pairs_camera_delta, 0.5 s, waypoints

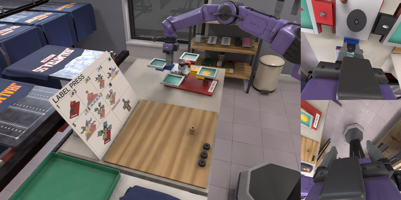R 626 -400 1022, 4 81 59, 93 -24 27, 94. L 112 -217 1266, 4 81 59, -44 54 -71, 24. Base. Camera 693, -4 -81 -59

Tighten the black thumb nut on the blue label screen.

R: position x=+0 y=+0 z=+0 | L: position x=+0 y=+0 z=-1 grip=+12 | base forward=+0 left=+0 turn_left=+0.0
